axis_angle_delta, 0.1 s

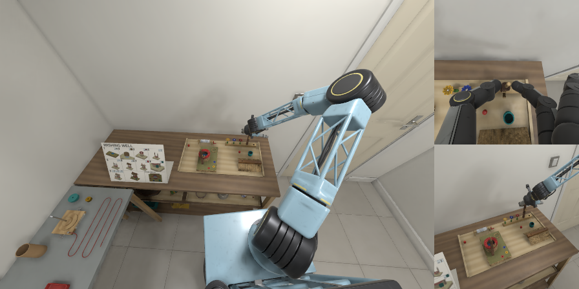R 798 -152 181, 57 -19 -80, -23 -97 6, 20, tips 0 -23 175, 30 121 160, 0 21 178, -30 124 157. Camera 17 195 996, 64 -7 -76, -10 -99 0

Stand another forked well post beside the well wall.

position: 0.0 0.0 0.0; rotation: -0.38 -0.89 -0.27 0.1; gripper: 1.3; thumb: 0.0 0.4 0.0; index: 0.0 0.3 -0.3; middle: 0.0 -0.4 0.0; ring: 0.0 0.0 0.0
